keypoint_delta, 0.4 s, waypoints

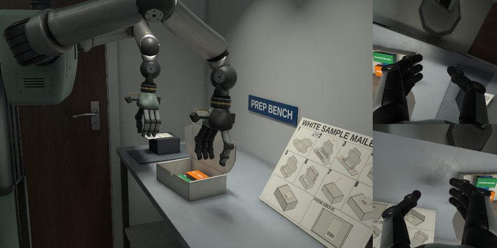R 82 336 1106, -11 99 -8, -57 1 82, 59, tips 0 -39 145, 23 38 147, 0 38 147, -23 38 146. L -158 337 1454, -11 99 -9, -58 1 82, 51, tips 0 35 145, 23 -33 147, 0 -34 147, -23 -33 147. Base. Camera 1391, 0 21 98, 100 0 0

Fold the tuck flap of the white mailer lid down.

R501501494502501497498500505t500500500m500500500r500500500 L501499494500500501500501501t500500500i500500500m500500500r500500500 B518398600
